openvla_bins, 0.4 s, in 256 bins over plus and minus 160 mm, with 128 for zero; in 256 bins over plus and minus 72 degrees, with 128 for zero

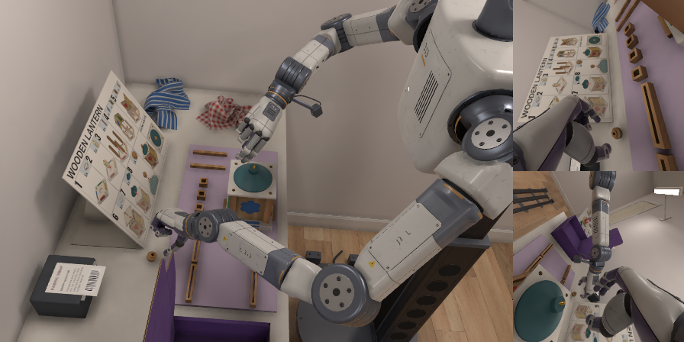R -29 -50 1078, -61 63 48, -13 52 -85, 42, tips 15 18 124, 23 75 125, 6 75 125, -10 40 66, -21 39 59. L -232 176 1082, -56 69 45, 48 72 -50, 26, tips 15 -18 124, 15 -75 125, 6 -43 75, -10 -40 66, -21 -39 60. Base. Camera 997, 8 -69 -72

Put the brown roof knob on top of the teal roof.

118 128 127 122 104 118 113 128 128 128 128 128 128 128 128 128 128 128 128 128 128 128 112 136 135 123 126 134 70 128 128 128 128 128 128 128 128 128 128 128 128 128 128 128 128 128 128
